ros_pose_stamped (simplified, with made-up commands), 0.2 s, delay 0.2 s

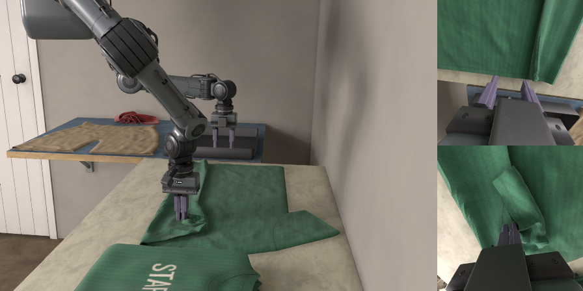R 314 -302 25, 0 0 -100, 95 -30 0, 5. L 507 158 93, -1 0 -100, -95 30 1, 50. Base. Camera 243 -1421 546, 15 95 -27, 99 -15 0
right_pose: {position: {x: 0.3141, y: -0.3017, z: 0.0254}, orientation: {x: -0.806, y: -0.592, z: 0.001, w: 0.000}}
right_gripper: {position: 0.0045}
left_pose: {position: {x: 0.5068, y: 0.1575, z: 0.0934}, orientation: {x: 0.591, y: -0.806, z: -0.003, w: 0.003}}
left_gripper: {position: 0.0505}
base: {forward: 0.0000, left: 0.0000, turn_left: 0.000}

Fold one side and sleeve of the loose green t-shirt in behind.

right_pose: {position: {x: 0.3394, y: -0.3088, z: 0.0251}, orientation: {x: -0.806, y: -0.593, z: 0.002, w: -0.001}}
right_gripper: {position: 0.0070}
left_pose: {position: {x: 0.5068, y: 0.1575, z: 0.0933}, orientation: {x: 0.591, y: -0.806, z: -0.003, w: 0.003}}
